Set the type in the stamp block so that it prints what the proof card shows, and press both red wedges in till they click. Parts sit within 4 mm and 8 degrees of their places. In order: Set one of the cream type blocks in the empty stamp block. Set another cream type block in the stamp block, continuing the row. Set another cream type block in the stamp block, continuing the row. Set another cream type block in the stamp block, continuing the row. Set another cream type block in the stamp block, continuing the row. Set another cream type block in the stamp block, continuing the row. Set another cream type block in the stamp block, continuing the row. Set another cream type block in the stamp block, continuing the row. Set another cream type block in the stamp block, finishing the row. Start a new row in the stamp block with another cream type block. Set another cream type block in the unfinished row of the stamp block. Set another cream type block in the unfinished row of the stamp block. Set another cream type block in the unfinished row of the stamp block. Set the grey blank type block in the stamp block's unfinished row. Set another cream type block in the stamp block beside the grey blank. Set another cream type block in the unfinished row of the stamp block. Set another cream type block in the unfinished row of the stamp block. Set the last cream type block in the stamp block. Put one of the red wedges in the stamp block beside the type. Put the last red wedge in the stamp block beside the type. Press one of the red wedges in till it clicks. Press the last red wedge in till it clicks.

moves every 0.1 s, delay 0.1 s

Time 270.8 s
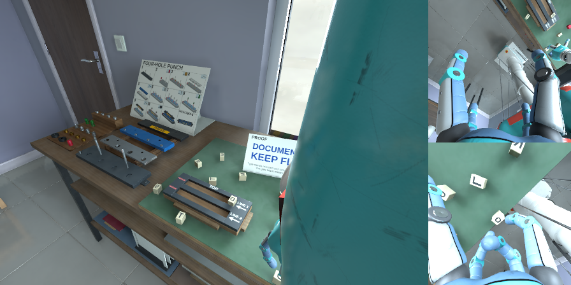C532 R531599294499600500442499419073t500396601i521500623m500483579r479500623e586517334 L450498274501600499550500587126t500573623i573500623m500427623r427500623e415452211 E440532

hold
R500503501
R500508501
R500513501
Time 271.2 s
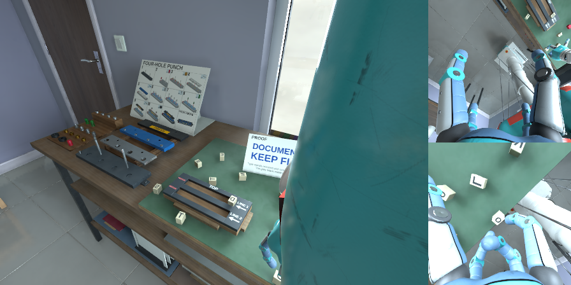C532 R531600295499600500442499419073t500396601i521500623m500483579r479500623e586517334 L450498274501600499550500587126t500573623i573500623m500427623r427500623e415452211 E440532

R500515501
R500512501
R500507500
R500503500
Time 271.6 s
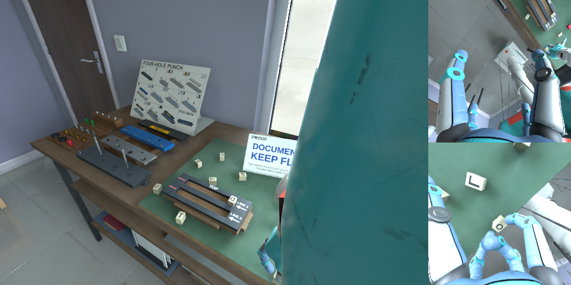C532 R531606295499600500442499419073t500396601i521500623m500483579r479500623e585520332 L450498274501600499550500587126t500573623i573500623m500427623r427500623e415452211 E440532

hold
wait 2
Ri496500501r504500501
hold
hold
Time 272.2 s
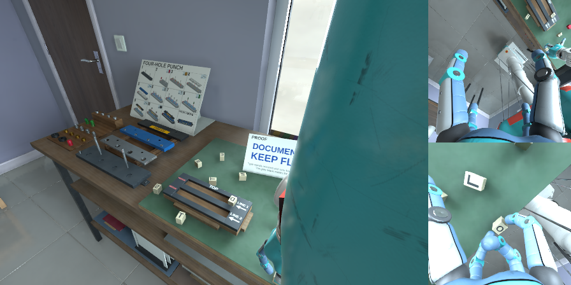C532 R530607295499600500442499419073t500396601i521500624m500483579r479500624e585520332 L450498274501600499550500587126t500573623i573500623m500427623r427500623e415452211 E440532

Ri495500499r505500499
Ri495500499r505500499
Ri495500499
Ri494500498r507500498
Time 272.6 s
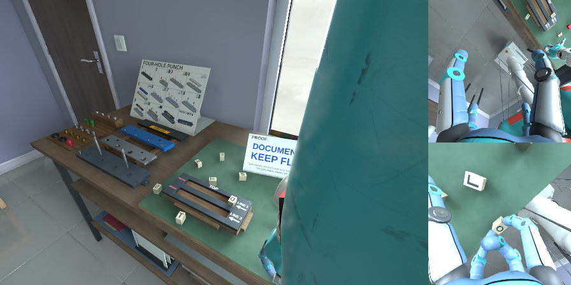C532 R530607295499600500442499419073t500396601i517500624m500483579r483500624e585520332 L450498274501600499550500587126t500573623i573500623m500427623r427500623e415452211 E440532

Ri492500497r508500497
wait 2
R497492505501506500500r508500497
R493485513501513500500
R486483526500524500500
